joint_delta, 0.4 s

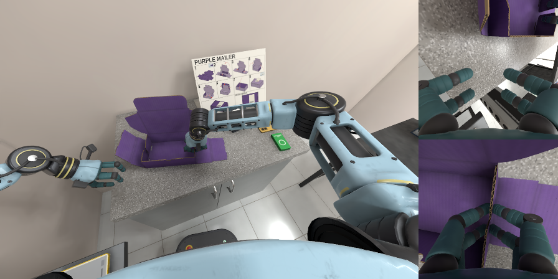R joints 85 21 -104 95 -109 63 -14, 496 -2 36, 25 15 -96, 7 -99 -13, 0, tips 19 -1 128, 19 12 126, -19 7 124, -19 -7 124. L joints 96 91 -115 118 -65 58 -80, 375 271 78, 5 -57 -82, -9 -82 56, 41, tips 19 28 113, 19 -28 113, -19 -29 113, -19 28 113. Torso joints 739. Base. Camera 126 -11 562, 60 -10 -79, -16 -99 0

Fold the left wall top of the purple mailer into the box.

R497500498498499497498500t499514492i500483492m500487492r500514492 L422261459049907646169501i500500500m500500500r500500500 T503 B500500500
